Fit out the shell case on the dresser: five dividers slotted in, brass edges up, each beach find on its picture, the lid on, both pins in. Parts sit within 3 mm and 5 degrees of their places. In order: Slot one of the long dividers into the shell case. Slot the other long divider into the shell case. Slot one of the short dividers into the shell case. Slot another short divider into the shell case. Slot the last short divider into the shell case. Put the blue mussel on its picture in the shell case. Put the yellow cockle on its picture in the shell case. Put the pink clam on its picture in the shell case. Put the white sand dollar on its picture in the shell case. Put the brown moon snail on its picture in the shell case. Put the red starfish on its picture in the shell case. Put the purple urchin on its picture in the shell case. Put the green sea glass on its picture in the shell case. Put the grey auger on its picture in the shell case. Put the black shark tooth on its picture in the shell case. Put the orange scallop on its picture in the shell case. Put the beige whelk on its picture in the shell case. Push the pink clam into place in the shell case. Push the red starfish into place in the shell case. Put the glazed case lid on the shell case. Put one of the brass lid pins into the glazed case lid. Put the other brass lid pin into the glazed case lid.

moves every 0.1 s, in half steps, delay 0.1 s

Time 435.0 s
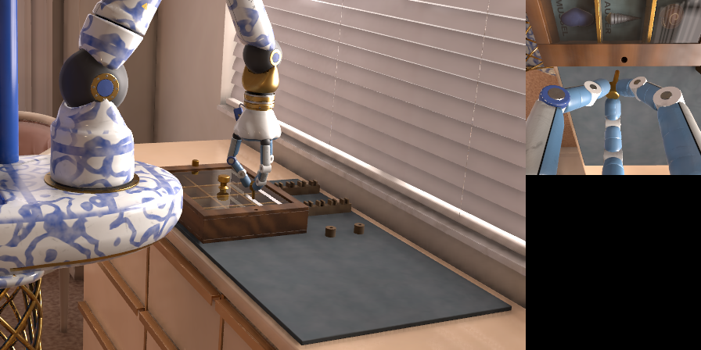C516 R505621657500600500600500493011t500487646i510506646m486507646e471493623

R510534520
R510518525500498500500
R506506516
R502500505t500509495i489495494m513493493
hold
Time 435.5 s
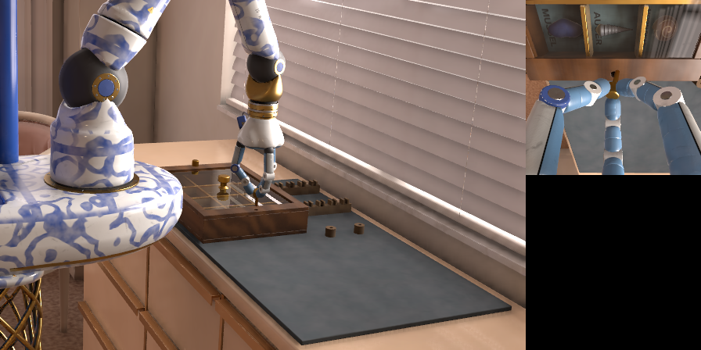C516 R507627662499600500600501494011t500487646i510506646m486507646e476497628

hold
R499500502495500502500
R501500503487500505500
R502500505482500505500
R500500504480500506500
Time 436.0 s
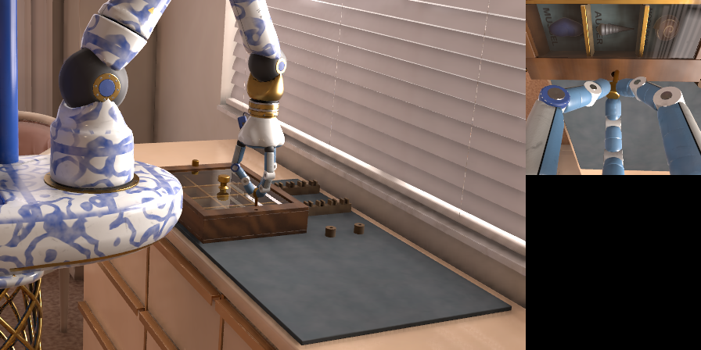C516 R507627662498600496600502494010t500488645i510506646m486508646e476498630

R500500504482500505500
R500500504487500505500
R501500503492500503500
R500502500
R499506497
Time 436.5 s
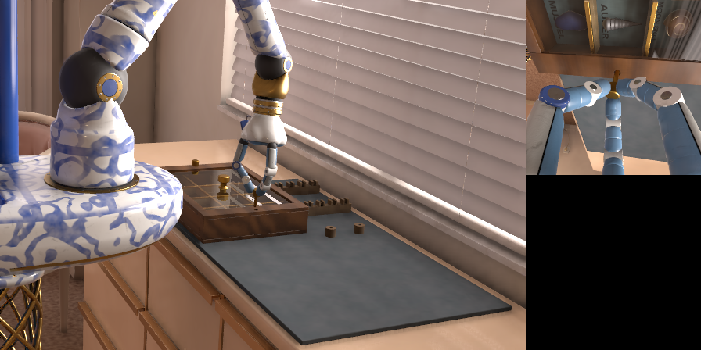C516 R507627663493598482600506493010t500488645i510506646m486508646e477502636

R501508498
R500508500
R500510500
R500512500
R499514502
